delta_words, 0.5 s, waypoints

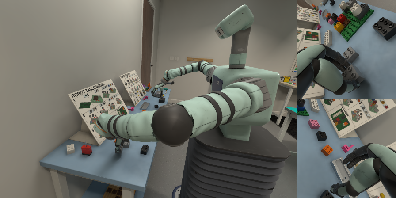R 91 353 1090, -1 100 -1, -98 -1 -22, 46, tips 12 10 104, 18 69 106, 4 69 105. L -116 442 538, -1 100 0, -14 0 -99, 26, tips 12 -20 104, 16 -58 105, 3 -58 105. Base. Camera 483, 2 33 94, 100 -5 0

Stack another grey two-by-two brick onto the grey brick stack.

R right 0t500500500i500501500m500500500 L right 48 up 55 away 62 tipaway 0 close 15t503471489i500519493m501510497
